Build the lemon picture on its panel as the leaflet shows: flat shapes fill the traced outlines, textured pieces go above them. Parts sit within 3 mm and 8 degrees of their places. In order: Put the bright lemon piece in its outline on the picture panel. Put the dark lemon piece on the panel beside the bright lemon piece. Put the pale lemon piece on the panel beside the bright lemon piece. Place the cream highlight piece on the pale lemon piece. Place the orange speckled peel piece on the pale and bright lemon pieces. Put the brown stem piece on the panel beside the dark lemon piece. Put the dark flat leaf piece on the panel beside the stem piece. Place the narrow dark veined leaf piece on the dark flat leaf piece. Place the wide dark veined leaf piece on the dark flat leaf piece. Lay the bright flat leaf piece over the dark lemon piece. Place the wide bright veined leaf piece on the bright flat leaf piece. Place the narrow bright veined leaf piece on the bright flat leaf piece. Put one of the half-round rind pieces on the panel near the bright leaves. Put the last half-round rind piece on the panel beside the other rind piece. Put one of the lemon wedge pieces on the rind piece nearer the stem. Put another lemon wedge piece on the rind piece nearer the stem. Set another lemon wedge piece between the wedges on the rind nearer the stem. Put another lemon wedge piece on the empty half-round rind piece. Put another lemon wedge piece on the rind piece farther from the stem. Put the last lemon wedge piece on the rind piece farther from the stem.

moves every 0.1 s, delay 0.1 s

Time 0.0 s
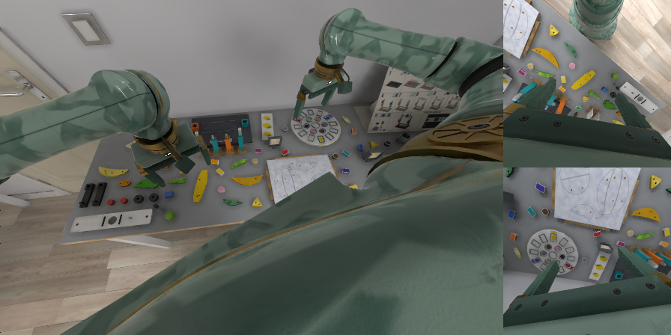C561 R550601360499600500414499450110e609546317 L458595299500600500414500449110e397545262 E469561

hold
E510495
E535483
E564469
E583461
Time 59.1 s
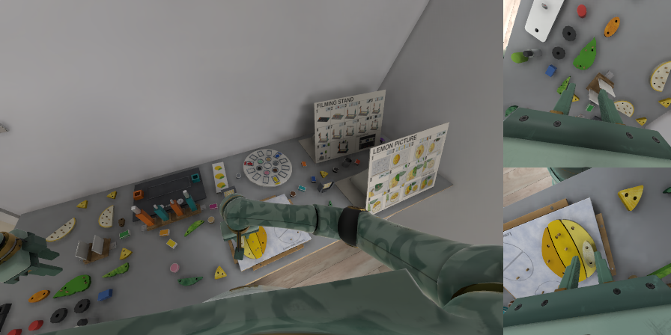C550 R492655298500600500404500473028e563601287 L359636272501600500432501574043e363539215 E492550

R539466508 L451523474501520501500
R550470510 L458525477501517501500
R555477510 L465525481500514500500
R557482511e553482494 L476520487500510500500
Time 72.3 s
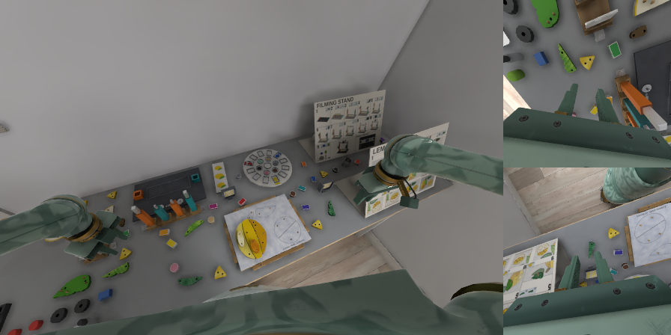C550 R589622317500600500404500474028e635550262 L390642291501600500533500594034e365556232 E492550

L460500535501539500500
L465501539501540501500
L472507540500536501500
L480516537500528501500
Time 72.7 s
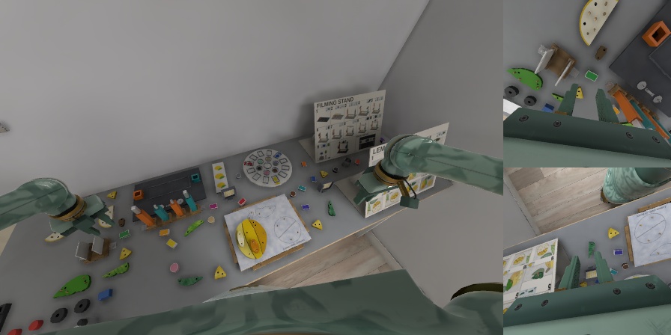C550 R589622317500600500404500474028e635550262 L374642304501600500574500567034e367559238 E492550

L488521528501518501500
L495520516501509501500
L499516506
L501511502
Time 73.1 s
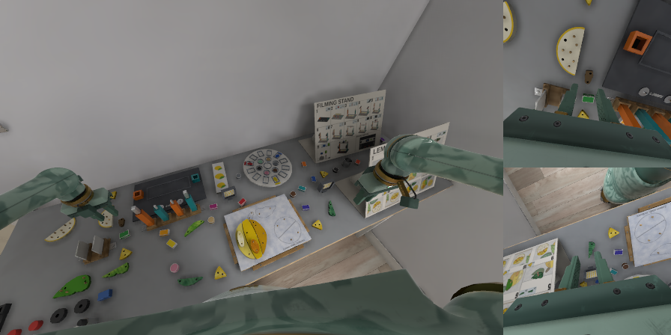C550 R589622316500600500404500474028e635550262 L368649315501600499590500543034e373567249 E492550

L501507500
L501504500
hold
hold
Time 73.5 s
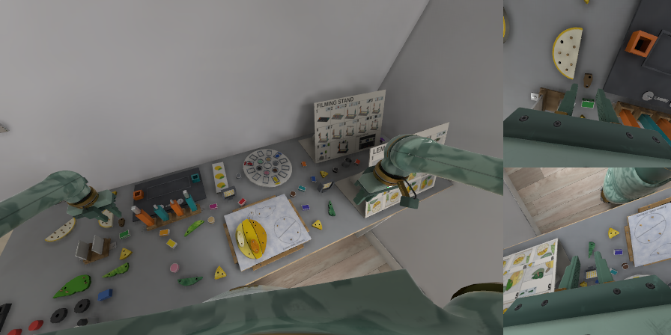C550 R589622316500600500404500474028e635550262 L368653316500600500590500543034e374569250 E492550

hold
hold
L500503500
L500507501
L500510502500501500500
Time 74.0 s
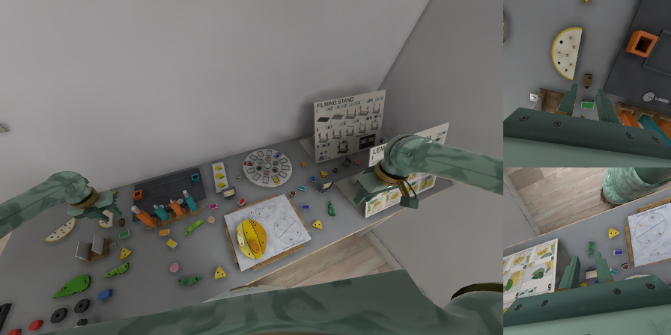C550 R589622317500600500404500474028e635550262 L368654316500600500591500543034e374569251 E492550

L499511501
L500512501500501500500
L500512501
L500511501500501500500
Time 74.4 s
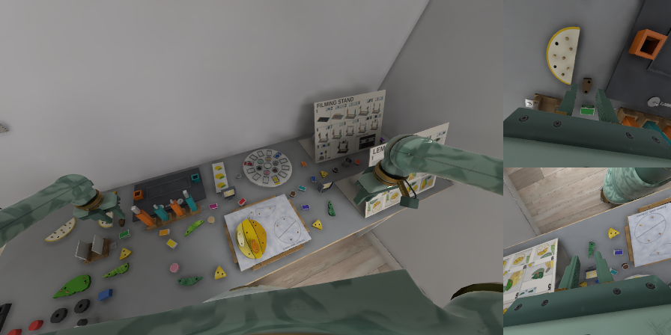C550 R589622316500600500404500474028e635550262 L368659317500600500591500541034e376572253 E492550

L500510500
L500509500
L500508500
L500505500
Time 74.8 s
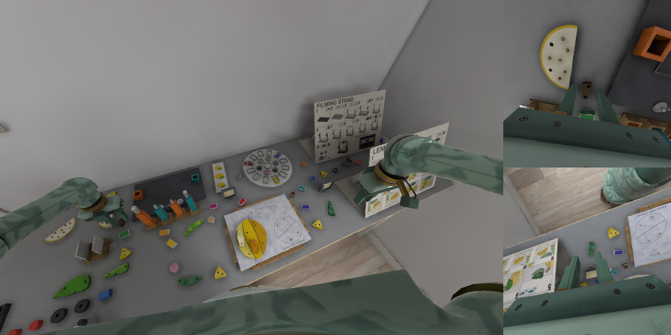C550 R589622316500600500404500474028e635550262 L368664317500600499591500541034e379575254 E492550

L500503500
hold
hold
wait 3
L500500500500500500473
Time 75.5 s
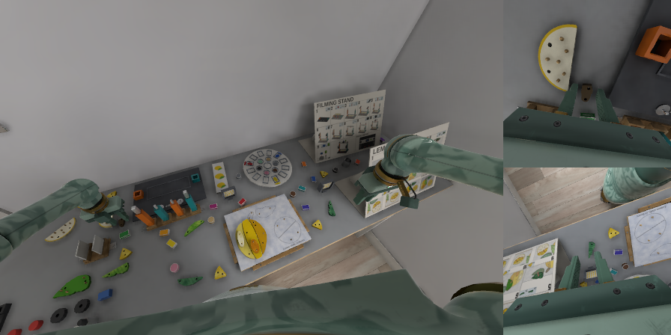C550 R589622316500600500404500474028e635550262 L368665317500600500591500541034e380576255 E492550

hold
hold
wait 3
L500496499
L500491499
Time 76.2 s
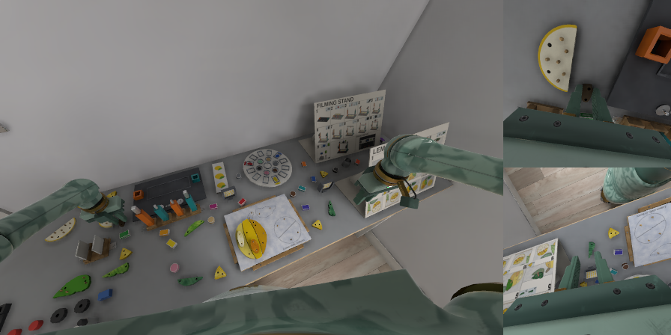C550 R589622316500600500404500474028e635550262 L368665317500600499591500541019e379576255 E492550

L501484502
L504478506
L509469514e495485505
L515458523e497482511
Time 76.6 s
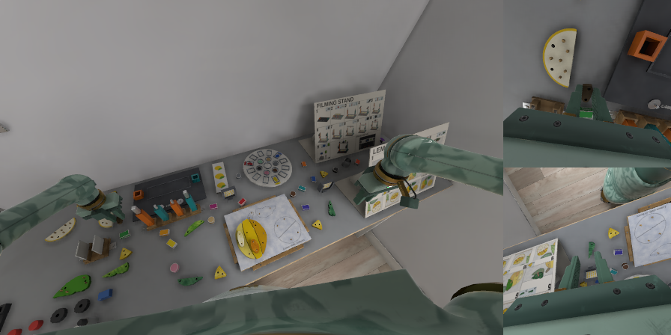C550 R589622317500600500404500474028e635550262 L369659318500600500591500541019e378573254 E492550

L523454531500499500500e502484519
L532459537500497500500
L539469539500489500500
L545479539500477500500
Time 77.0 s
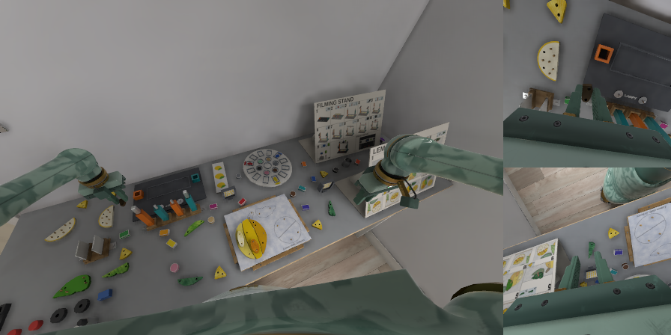C550 R589622316500600500404500474028e635550262 L380640333500600500590500544019e380566265 E492550

L551488536500468500500
L556493531500464501500
L558495525500463501500
L560497519500463500500
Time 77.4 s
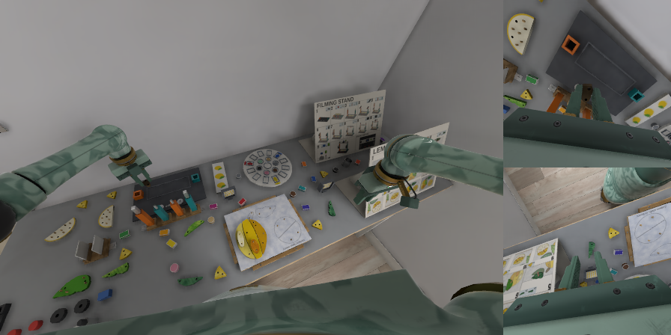C550 R589622316500600500404500474028e635550262 L399635346500600500565500576019e390566276 E492550

L563498513501463500500
L564499508501464500500e527498519
L564499502500464500500
L564499496500464500500
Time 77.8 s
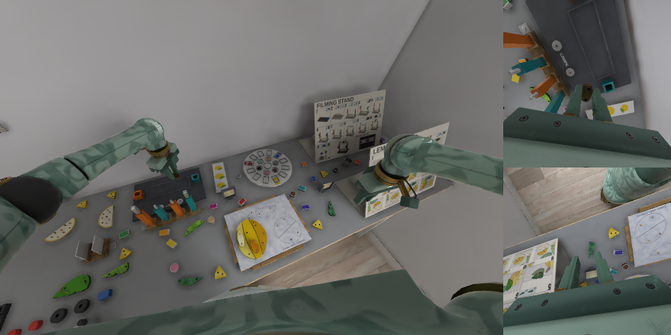C550 R589622316500600500404500474028e635550262 L429635352500600500511500599019e405566287 E492550

L563500490500465500500
L562499485500466499500
L561500480500466499500
L559501476500467500500
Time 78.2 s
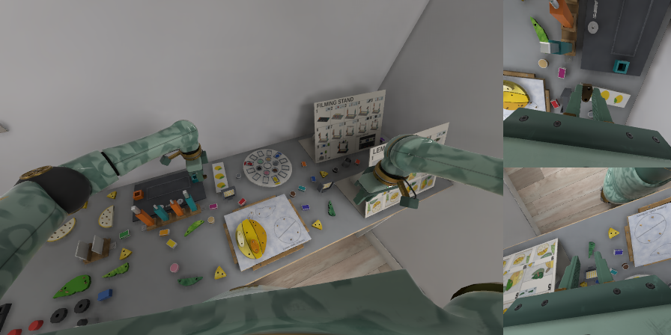C550 R589622316500600500404500474028e634550262 L456635348500600500460500592019e415567291 E492550

L558503472500468500500
L555506469500469499500
L551514466500471499500
L547522465499473500500e527510501
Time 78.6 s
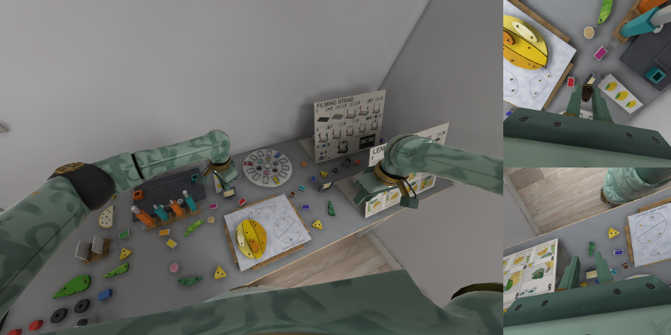C550 R589622316500600500404500474028e634550262 L477636338500600501427499568019e422568293 E492550

L540529467500478500500
L531534473500486499500
L521531480500493499500
L513523488
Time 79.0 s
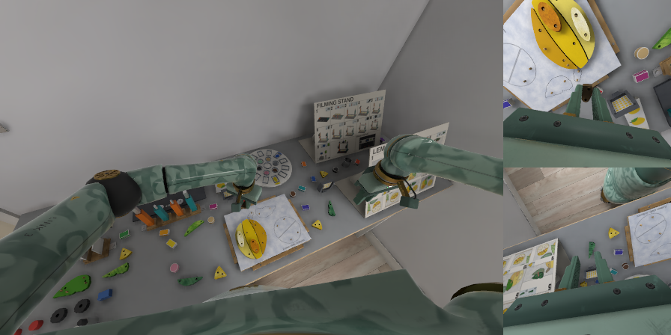C550 R589622317500600500404500474028e634550262 L496650323500600500409500541019e435576291 E492550

L506515494
L502510498
L500506499
L500503500
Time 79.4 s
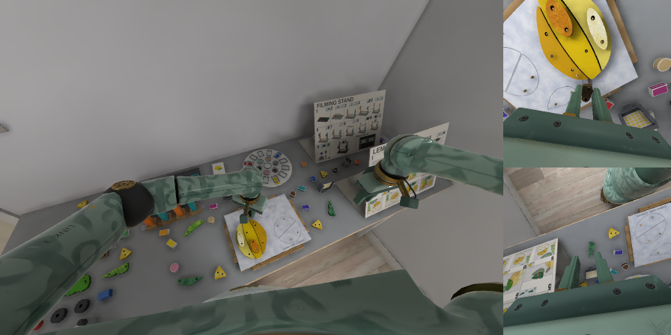C550 R589622316500600500404500474028e634550262 L498656321500600500409500540019e438579290 E492550

L500501500
hold
hold
hold
L500502499500499500500
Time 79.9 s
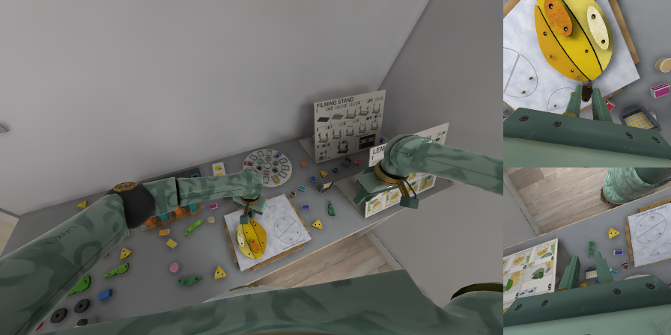C550 R589622316500600500404500474028e634550262 L498657321500600500409500541019e438579290 E492550

L500504498
L500504498
L500503499
L500503500
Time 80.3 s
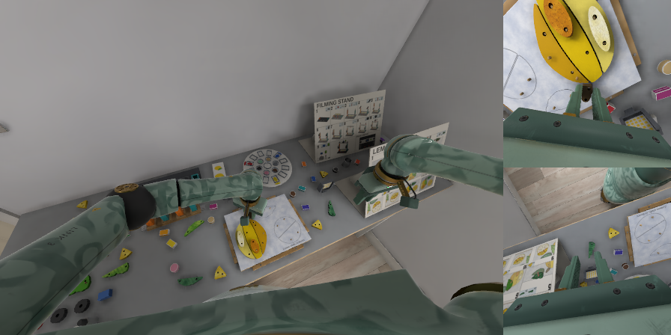C550 R589622316500600500404500474028e634550262 L498659321500600500408500540019e438580289 E492550

L500503501
L500503501
L500503501
L500502500
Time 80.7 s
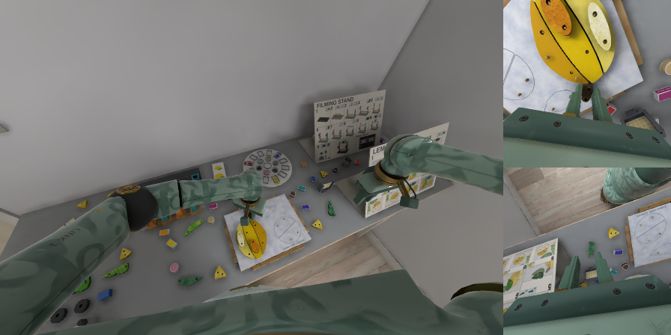C550 R589622316500600500404500474028e634550262 L498660321500600500408500540019e439581289 E492550

L500501500
L500501500
hold
hold
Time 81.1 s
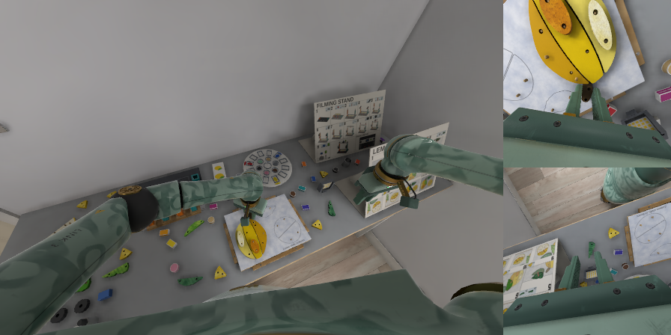C550 R589622316500600500404500474028e634550262 L498661321500600500408500540019e440581289 E492550

hold
R503493504499493500536 L500499500500499500510
R506485509499486500500 L500499500500499500508
R510475516500477500500
R513467521500469500500 L500499499
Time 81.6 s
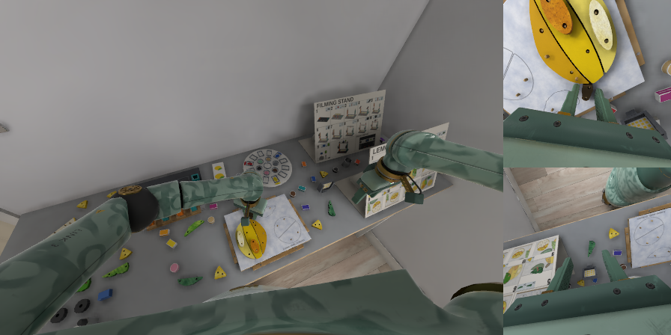C550 R591619318500600500407500464064e634550263 L498661321500600500408500539027e440581289 E492550

R515463524500465500500 L499494499
R515464524500465500500 L498488499
R513467522500468500500 L495482498
R511471519500472500500 L488478496
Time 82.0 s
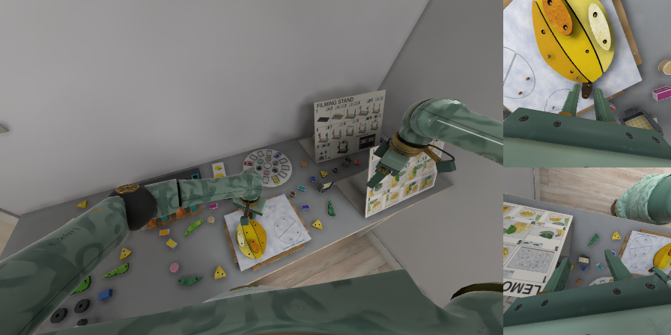C550 R597605328500600500434500425064e634549265 L498658321500600500408500539027e438580289 E492550

R508479514500480499500 L474472493
R505486509500487499500 L462467489
R502493503 L452470485
R501498500500498500500 L447477483
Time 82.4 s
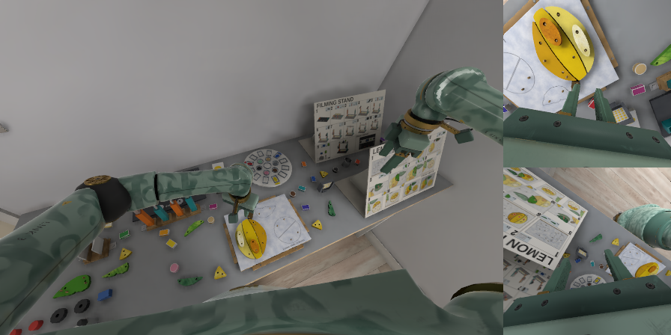C550 R601595335500600500462500407064e632550270 L486645318501600501408500539027e418572290 E492550

R500500499 L445483482
L444486482
L443488483
L443488483
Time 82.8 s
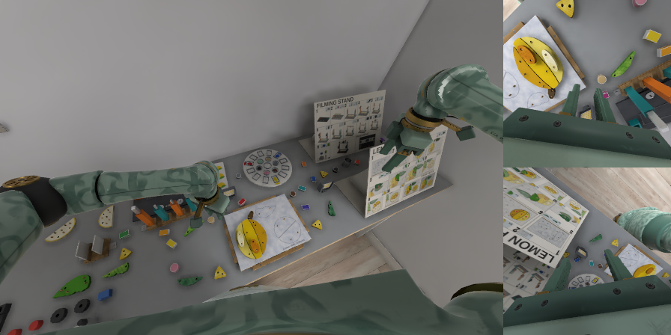C550 R601595335500600500463500407064e632550270 L466638311501600501408500539027e401567284 E492550

L443488482
L443488482
L443488482
L443488483
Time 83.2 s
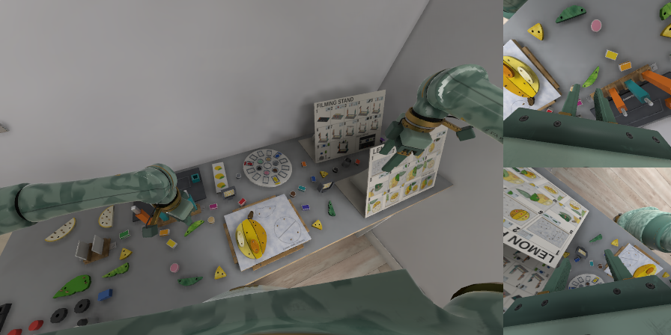C550 R601595334500600500463500407064e632550270 L439632303500600501408500539027e377559264 E492550

L443488483
L443488482499500500500
L444488482
L445488483
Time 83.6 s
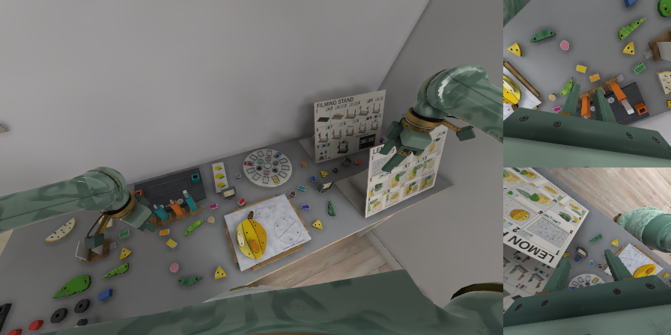C550 R601595334500600500463500407064e632550270 L415627296501600501408500539027e366551243 E492550

L449489484
L456491487
L468494490
L480496494
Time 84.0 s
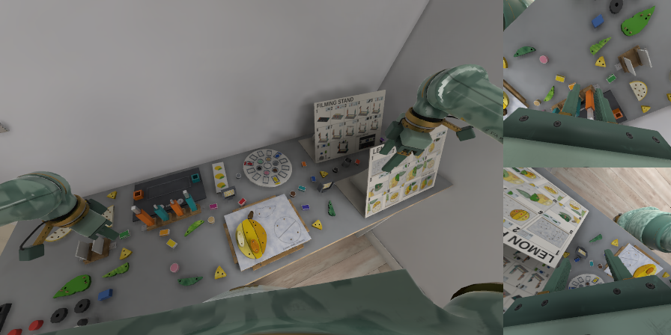C550 R601595335500600500463500407064e632550270 L395623289501600500408500539027e363545228 E492550

L490497497
hold
hold
hold
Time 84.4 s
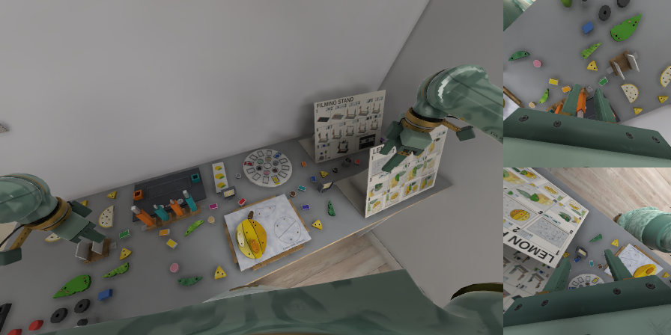C550 R601595334500600500463500407064e632550270 L391622288500600500408500539027e363544226 E492550

B500498500
B502493499
B504485499
B506476500
B508467500
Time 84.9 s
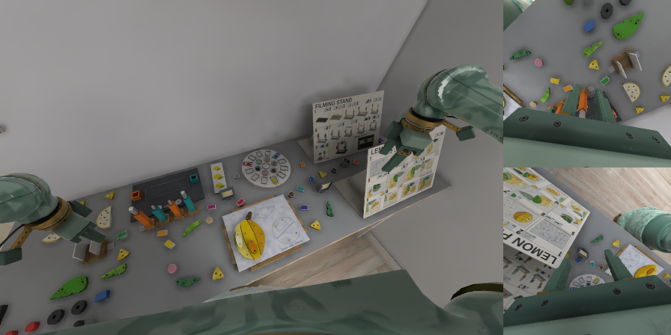C550 R601594335500600500463500407064e633550270 L392622288500600500408500539027e364544227 E492550

B510460499
B511454499
B512448499
B514444499
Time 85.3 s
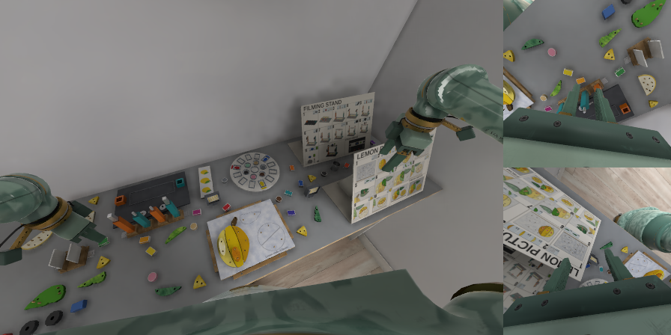C550 R601595334500600500463500407064e635550271 L391622288500600500408500539027e366544228 E492550

B515440499
B515437499
B515436499
B515437499
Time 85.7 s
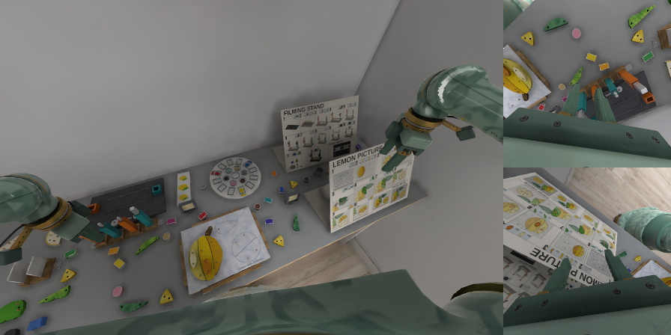C550 R601595334500600500463500407064e632550270 L391622288500600500408500539027e363544226 E492550

B515438499
B515439499
B514443499
B512449499
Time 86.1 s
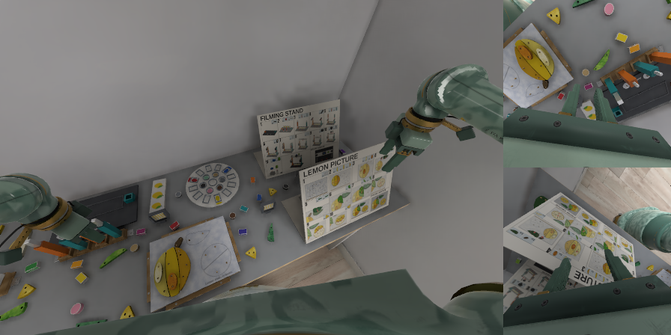C550 R601595334500600500463500407064e634550271 L391622288500600500408500539027e365544227 E492550

B511454499
B509461499
B508468499
B506476500
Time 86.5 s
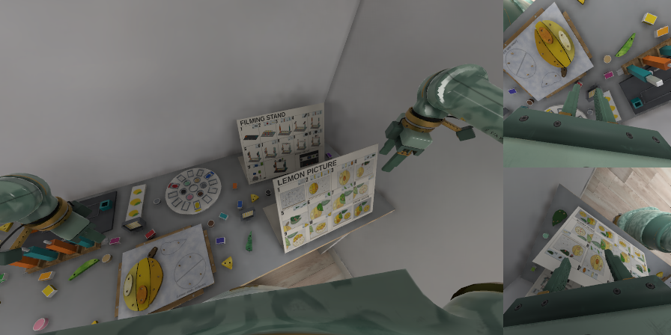C550 R601595334500600500463500407064e631550270 L391622288500600500408500539027e362544226 E492550

B504485500
B502493500
hold
hold
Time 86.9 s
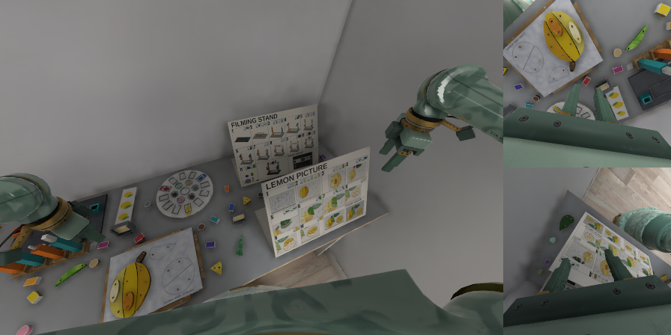C550 R601595334500600500463500407064e631550270 L391622288500600500408500539027e362544226 E492550

hold
hold
B501497503
B503486513
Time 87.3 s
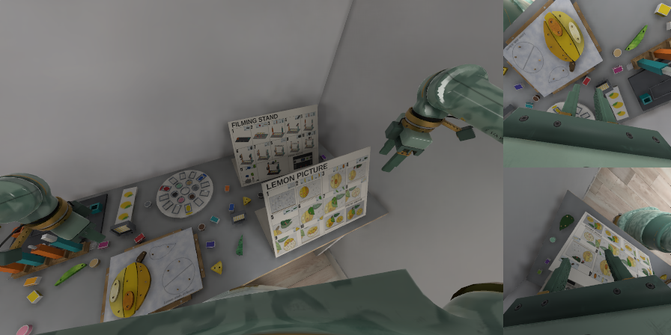C550 R601595334500600500463500407064e632550270 L391622288500600500408500539027e363544226 E492550

B506473525
B508465533
B508466533
B506475525
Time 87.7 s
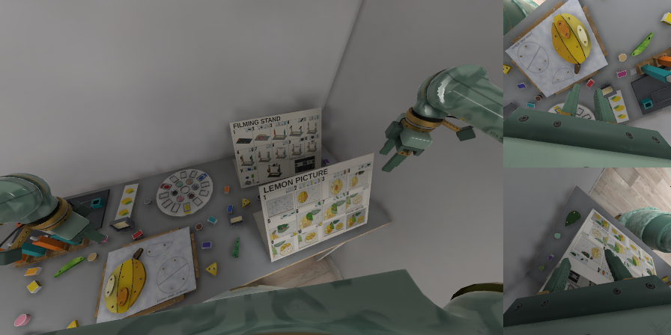C550 R600595334500600500463500407064e632550272 L391622288500600500408500539027e363544225 E492550

B502488511
hold
hold
hold
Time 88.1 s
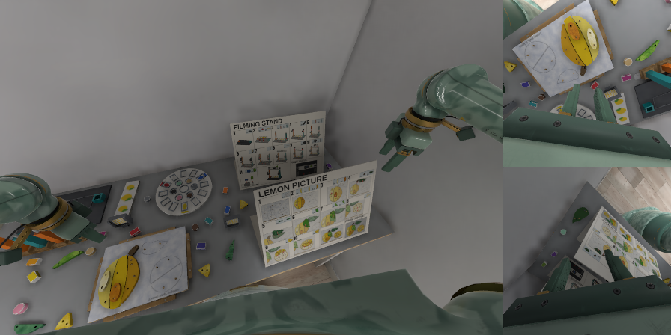C550 R601595334500600500463500407064e632550270 L391622288500600500408500539027e363544226 E492550

hold
hold
hold
hold
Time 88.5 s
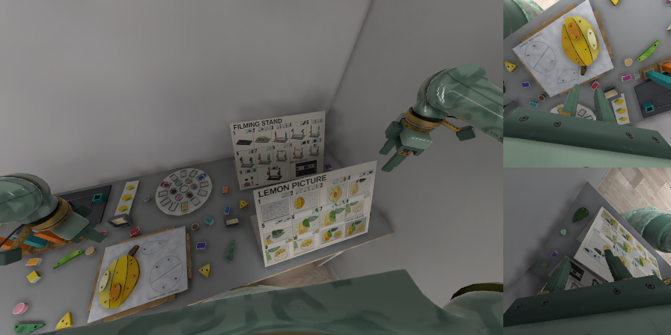C550 R601595334500600500463500407064e632550270 L391622288500600500408500539027e363544226 E492550

hold
R501500501500501500494
R502499505500509500500
R503498511500518500500
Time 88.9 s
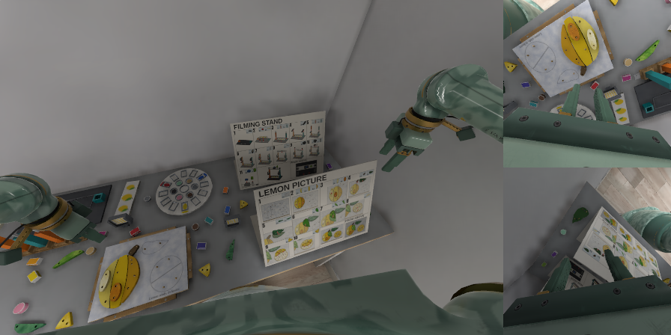C550 R601595335500600500461500408058e631551271 L391622288500600500408500539027e363544226 E492550

R505498519501528499500
R507499525501534499500
R509503529500537499500
R510507531499537499500
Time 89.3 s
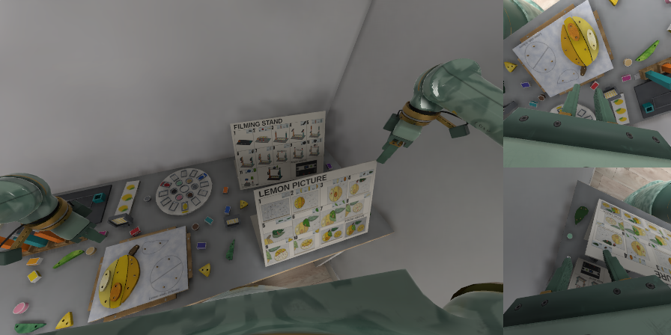C550 R603594344500600500426500432058e627553278 L391622288500600500408500539027e363544226 E492550

R510516529498532498500
R509526526497526497500
R507537518496517498500
R505543510496510498500
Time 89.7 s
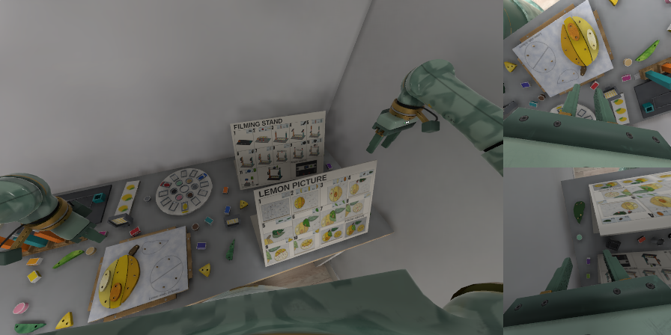C550 R607601354501600495406500467058e621556287 L391622288500600500408500539027e363544226 E492550

R504545500497505498500
R504541494498502499500
R504532491498500499500
R503523493
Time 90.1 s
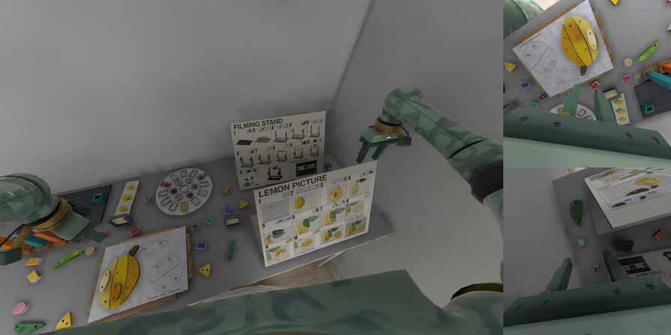C550 R609619356502599489403500477058e616563290 L391622288500600500408500539027e363544226 E492550

R502512496
R501504498
R500500499
hold
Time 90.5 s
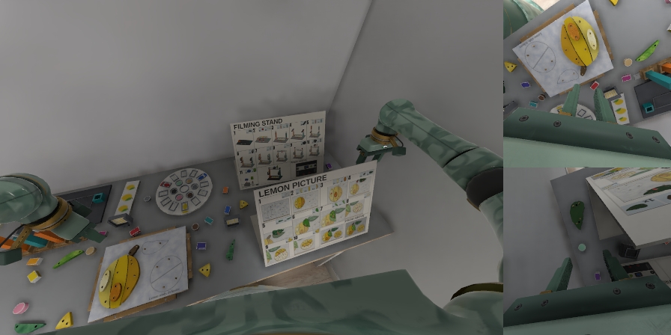C550 R610625354503599488403500477058e615566288 L391622288500600500408500539027e363544226 E492550

hold
R501510499
R503521497
R505532492
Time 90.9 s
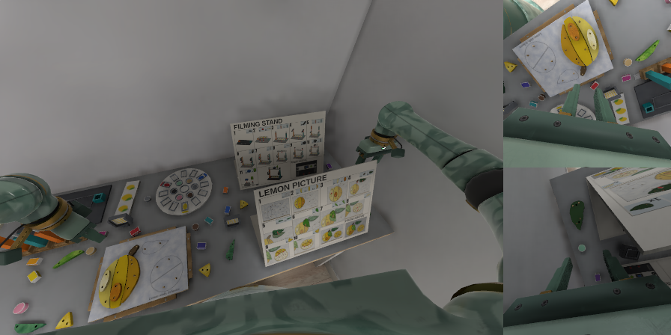C550 R610630353503599488403500477058e615567288 L391622288500600500408500539027e363544226 E492550

R508538486
R511542480
R512542477
R511539477
